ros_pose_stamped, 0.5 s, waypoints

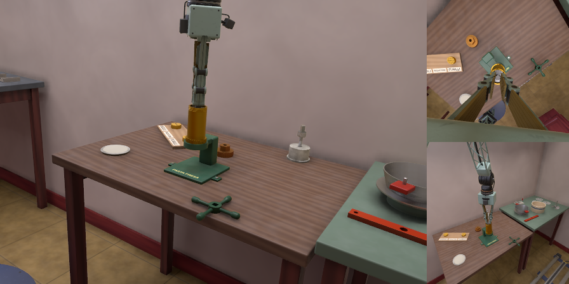R 423 -611 993, 0 0 -100, -80 -60 0, 15. Camera -471 -1132 1198, 84 44 -31, 48 -87 7
pose: {position: {x: 0.4228, y: -0.6106, z: 0.9933}, orientation: {x: -0.894, y: 0.447, z: 0.000, w: 0.002}}
gripper: {position: 0.0149}

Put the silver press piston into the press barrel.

pose: {position: {x: 0.4228, y: -0.6106, z: 0.9883}, orientation: {x: -0.892, y: 0.452, z: 0.002, w: -0.001}}
gripper: {position: 0.0252}
